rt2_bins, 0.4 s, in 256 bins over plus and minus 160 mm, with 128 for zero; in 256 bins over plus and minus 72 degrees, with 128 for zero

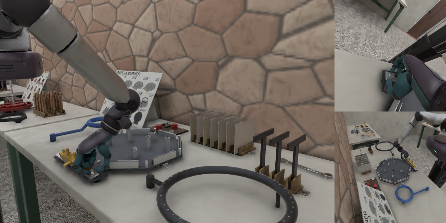R 259 -270 843, -1 1 -100, -100 8 1, 9, tips 18 30 106, 18 64 108, 6 44 75, -10 39 64, -21 40 59. Base. Camera 156 -1024 1189, 41 89 -22, 91 -42 -2

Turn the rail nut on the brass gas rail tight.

0 127 127 129 128 128 216 232 128 128 128 128 128 128 128 128 127 128 127 127 128 128 128 128 128 128
